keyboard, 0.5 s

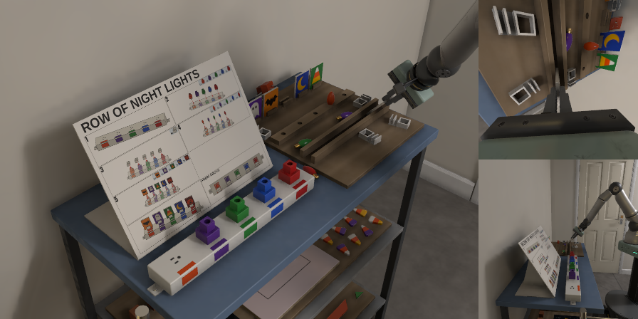R 399 772 1280, -34 78 53, -57 -62 54, 5. Base. Camera 1703, 0 61 80, 100 0 0

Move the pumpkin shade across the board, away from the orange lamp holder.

> f1 s1 z17
